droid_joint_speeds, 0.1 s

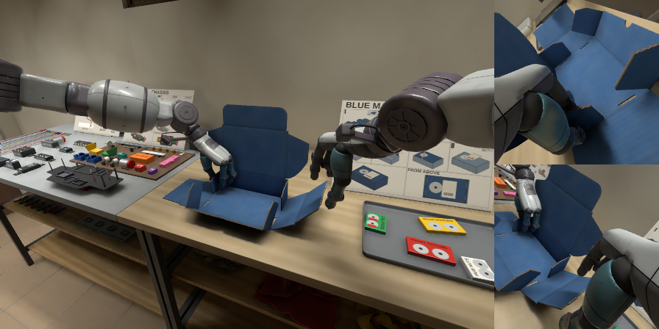R joints 89 73 -98 121 60 -30 34, 590 -228 1004, 6 21 -97, 85 49 16, 47, tips 21 12 153, 21 104 155, 8 54 93. L joints 84 40 -94 80 113 -48 -69, 712 114 873, 8 -2 -100, 3 100 -2, 0, tips 20 -47 152, 31 -63 154, 7 -65 153. Torso joints 547. Base. Camera 116 -264 1279, 82 38 -43, 40 -92 -4

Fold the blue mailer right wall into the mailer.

[-0.12, 0.13, 0.09, 0.05, -0.26, 0.03, 0.42, 0.60, 0.000, 0.000, 0.000, 0.000, 0.000, 0.000, 0.000, 0.000, 0.000, 0.00, 0.00, 0.00, -0.01, 0.00, 0.00, 0.00, 1.00, 0.000, 0.000, 0.000, 0.000, 0.000, 0.000, 0.000, 0.000, 0.000, 0.000, 0.000, 0.000, 0.00]
